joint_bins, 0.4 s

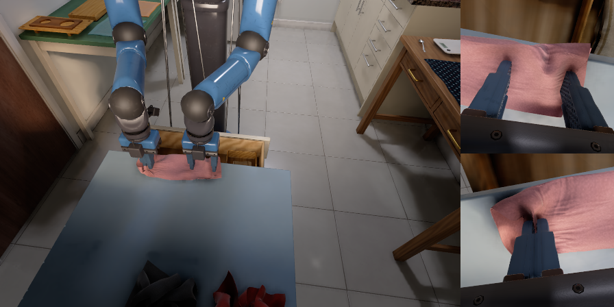R joints -20 7 88 0 -95 19, 461 -81 136, 1 0 -100, 0 100 0, 3. L joints -20 5 90 0 -96 20, 446 83 134, 0 0 -100, 0 100 0, 56. Torso joints 739. Base. Camera 892 199 727, -65 -5 -76, -11 99 3

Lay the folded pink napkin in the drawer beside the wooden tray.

128 128 127 128 128 128 9 128 129 124 128 132 128 153 128 128 128 128
